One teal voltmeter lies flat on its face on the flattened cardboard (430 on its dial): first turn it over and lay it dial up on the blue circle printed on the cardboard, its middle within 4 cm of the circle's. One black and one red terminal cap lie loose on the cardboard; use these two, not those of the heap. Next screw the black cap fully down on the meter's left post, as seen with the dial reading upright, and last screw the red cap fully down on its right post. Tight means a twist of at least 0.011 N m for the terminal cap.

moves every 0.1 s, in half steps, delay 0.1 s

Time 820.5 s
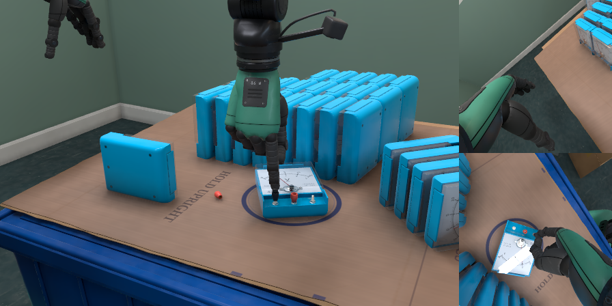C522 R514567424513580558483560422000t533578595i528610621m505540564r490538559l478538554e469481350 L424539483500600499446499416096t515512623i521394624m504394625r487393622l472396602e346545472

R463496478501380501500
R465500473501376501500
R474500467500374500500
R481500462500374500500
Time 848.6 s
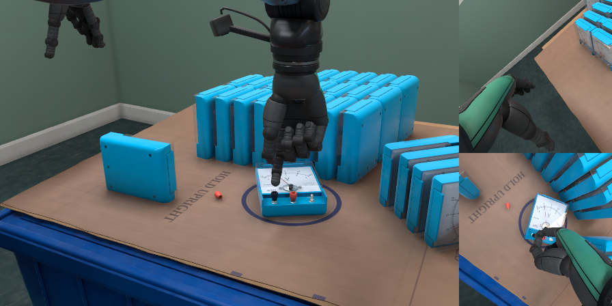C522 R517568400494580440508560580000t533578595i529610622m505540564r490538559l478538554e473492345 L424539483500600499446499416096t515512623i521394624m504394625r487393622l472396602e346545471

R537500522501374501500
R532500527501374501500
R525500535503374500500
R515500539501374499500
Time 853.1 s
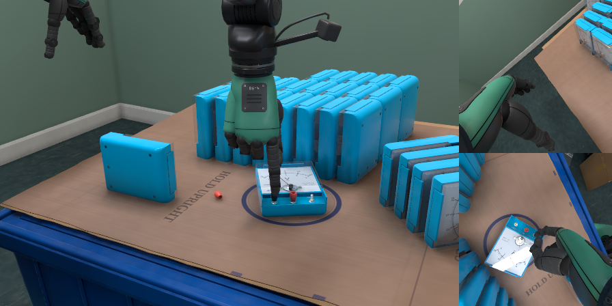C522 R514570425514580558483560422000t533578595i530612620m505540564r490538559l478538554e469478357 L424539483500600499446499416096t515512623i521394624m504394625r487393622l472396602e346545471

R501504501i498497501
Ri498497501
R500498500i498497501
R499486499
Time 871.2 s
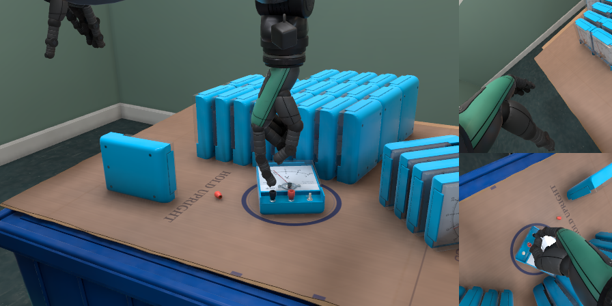C522 R525568420559580514422560482000t533578595i529610621m505540564r490538559l478538554e474493354 L424539483500600499446499416096t515512623i521394624m504394625r487393622l472396602e346545471

R470500532500374500500
R471500522500392500500
R482498513500438500500
hold
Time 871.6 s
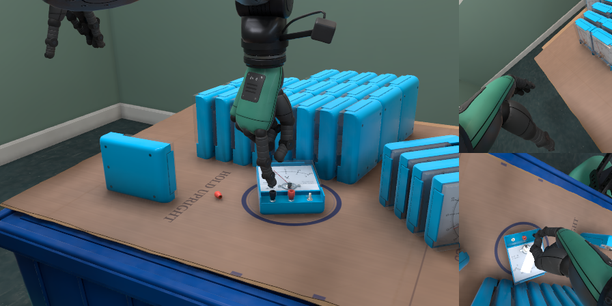C522 R519568425541580545446561442000t533578595i529610621m505540564r490538559l478538554e474494350 L424539483500600499446499416096t515512623i521394624m504394625r487393622l472396602e346545471

R499500501500498500500
hold
R500504500
R503512503
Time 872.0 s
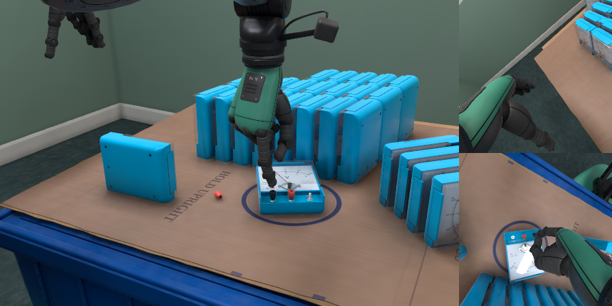C522 R519569425541579545447561441000t533578595i529610621m505540564r490538559l478538554e474494350 L424539483500600499446499416096t515512623i521394624m504394625r487393622l472396602e346545471

R507518501500518500500
R521512490500564500500
R529506475500606500500
R530504465500624500500i500501500
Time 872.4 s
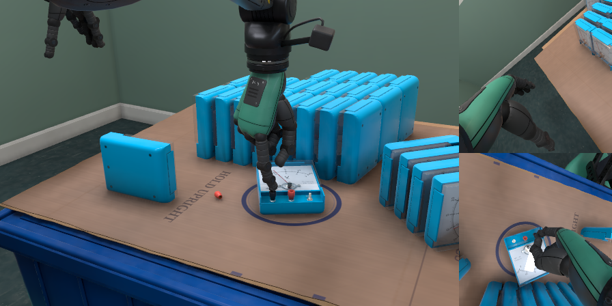C522 R524570422557580520424560474000t533578595i529608622m505540564r490538559l478538554e474494354 L424538482500600499446499416096t515512623i521394624m504394625r487393622l472396602e346545471

R522504460501628499500
R513504454501628499500i500502500
R504504452500628497500
R495504453500628497500
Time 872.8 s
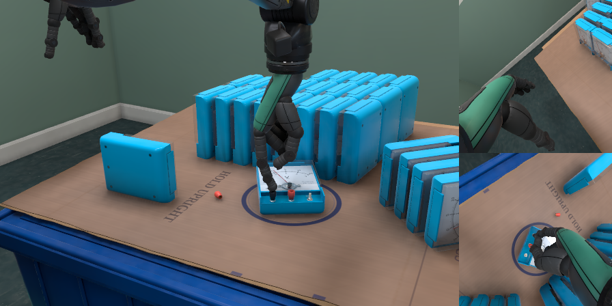C522 R526570412553581474427559535000t533578595i529609622m505540564r490538559l478538554e474494355 L424539483500600499446499416096t515512623i521394624m504394625r487393622l472396602e346545471

R485506455500628497500i499503499e497490480
R475506460499628499500
R468506467497628497500i499503498
R463506475497628497500i499504498
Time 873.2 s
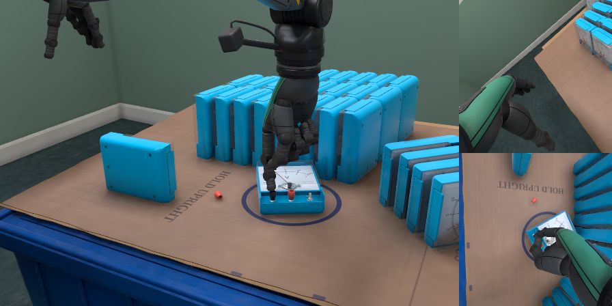C522 R520570403513581443481559579000t533578595i530610622m505540564r490538559l478538554e473492350 L424539483500600499446499416096t515512623i521394624m504394625r487393622l472396602e346545472

R457506484497628497500i498502499
R456506494496628499500
R455506504496628499500
R458504515497628500500i498500500e490480482
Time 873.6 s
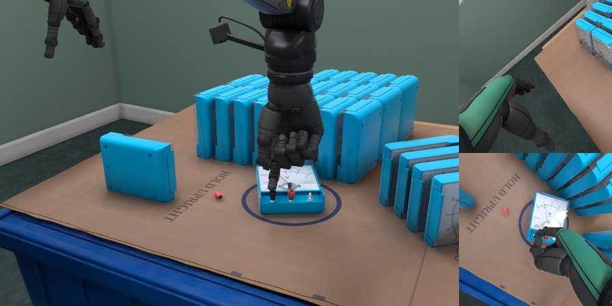C522 R508571403458581459556558558000t533578595i529611621m505540564r490538559l478538554e472491342 L424539483500600499446499416096t515512623i521394624m504394625r487393622l472396602e347545472

R462504522497628500500
R468504531496628502500
R474504536496628502500i498499500
R485504541497628503500
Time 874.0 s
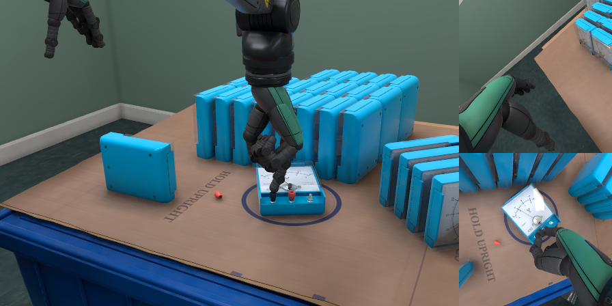C522 R501571412441581507580559492000t533578595i528611621m505540564r490538559l478538554e470486341 L424539483500600499446499416096t515512623i521394624m504394625r487393622l472396602e346545471

R494502544499628501500i499499501e494466536
R505502544499626501500i499499501e493462548
R514502541499626501500e493466554
R525502535499628501500i500499500e493472557
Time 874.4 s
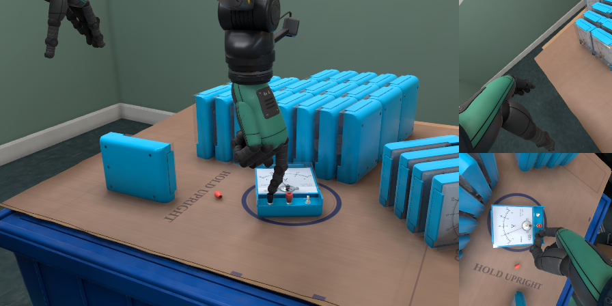C522 R503571421463580547551560438000t533578595i528610621m505540564r490538559l478538554e468478350 L424538483500600499446499416096t515512623i521394624m504394625r487393622l472396602e346545471

R532500530500628500500e493478560
R539500523501626501500e492482558
R536500515501608501500
R521500507500562500500
